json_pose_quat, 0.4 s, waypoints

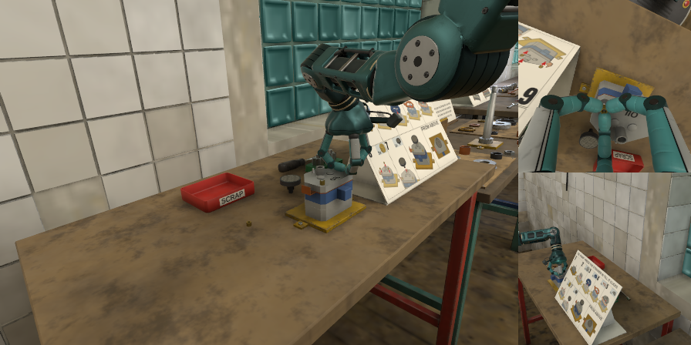R 517 -171 91, 0 0 -100, 6 100 0, 8, tips 0 -12 136, 10 6 136, -11 7 135. Base. Camera 70 353 346, 79 -51 -34, -56 -82 -8
{"arm": {"position": [0.517, -0.171, 0.091], "rotation": [0.002, -0.032, -0.999, -0.001], "gripper": 0.008, "thumb": [0.000, -0.012, 0.136], "index": [0.010, 0.006, 0.136], "middle": [-0.011, 0.007, 0.135]}, "base": [0.000, 0.000, 0.000]}

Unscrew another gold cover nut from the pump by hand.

{"arm": {"position": [0.517, -0.170, 0.091], "rotation": [-0.001, -0.452, -0.892, -0.001], "gripper": 0.013, "thumb": [0.000, -0.015, 0.135], "index": [0.012, 0.007, 0.136], "middle": [-0.013, 0.008, 0.135]}}
